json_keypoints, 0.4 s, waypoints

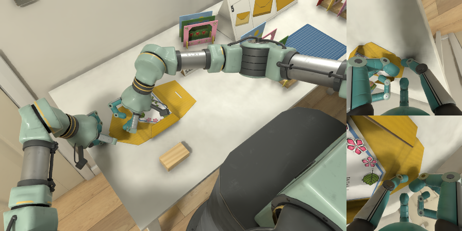R 528 175 812, -1 51 -86, -3 86 51, 11, tips 0 2 146, 17 9 108, -17 10 108. L 527 249 817, 0 -44 -90, -1 90 -44, 10, tips 0 0 146, 17 -9 108, -17 -10 108. Base. Camera 116 297 1496, 43 -32 -84, -61 -79 -1
{"right": {"points": [528.5, 113.6, 915.4, 528.2, 161.9, 804.4, 527.4, 188.5, 820.3], "thumb": [0.0, 1.8, 146.3], "index": [16.8, 9.4, 107.8], "middle": [-16.7, 9.7, 108.4]}, "left": {"points": [527.3, 301.4, 924.4, 527.2, 262.1, 810.1, 527.6, 235.5, 823.0], "thumb": [0.0, -0.1, 146.1], "index": [16.6, -9.5, 108.5], "middle": [-16.5, -9.7, 108.4]}, "base": [0.0, 0.0, 0.000]}

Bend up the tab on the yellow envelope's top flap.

{"right": {"points": [528.9, 111.7, 901.7, 528.0, 148.8, 784.6, 527.1, 193.9, 810.4], "thumb": [0.0, -32.7, 156.8], "index": [16.9, 9.3, 107.8], "middle": [-16.6, 9.6, 108.9]}, "left": {"points": [528.7, 289.4, 920.9, 528.5, 250.1, 806.6, 528.9, 223.5, 819.6], "thumb": [0.0, -0.6, 146.0], "index": [16.6, -9.4, 108.4], "middle": [-16.0, -9.1, 108.6]}}
